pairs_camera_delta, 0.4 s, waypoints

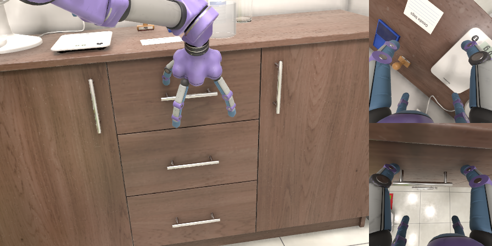R 38 -78 1057, 4 59 81, 83 43 -35, 195, tips 0 -109 178, 107 2 180, 0 109 179, -109 0 179. L -245 -383 1179, 24 78 58, 6 58 -81, 195, tips 0 110 179, 110 0 179, 0 -110 179, -110 0 179. Camera 475, -6 -91 -42

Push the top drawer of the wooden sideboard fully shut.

R: position x=+5 y=+7 z=-39 rotation rx=-1.0 ry=+0.7 rz=+0.9 thumb thumb_x=+0 thumb_y=-5 thumb_z=-1 index index_x=+13 index_y=-14 index_z=-5 middle middle_x=+0 middle_y=+0 middle_z=+0 ring ring_x=+0 ring_y=+0 ring_z=+0 | L: position x=+0 y=+0 z=+1 rotation rx=+0.0 ry=+0.0 rz=+0.0
